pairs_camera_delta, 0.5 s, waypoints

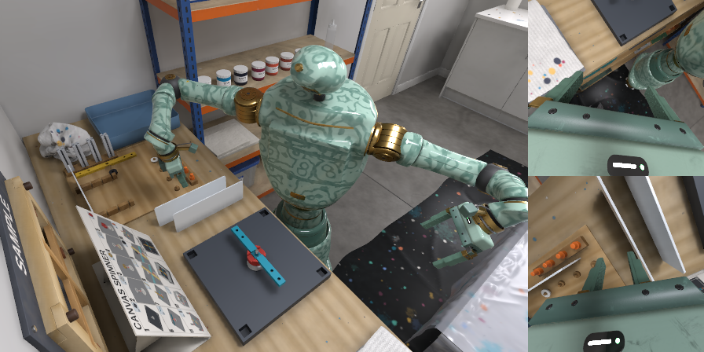R -292 13 1143, 17 66 73, 34 66 -67, 40. L 434 172 810, -59 53 61, 13 -68 72, 110. Base. Camera 934, 4 -73 -68

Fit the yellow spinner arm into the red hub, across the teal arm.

R: position x=-83 y=-38 z=+57 rotation rx=-1.8 ry=+31.6 rz=+31.7 | L: position x=+0 y=+0 z=+0
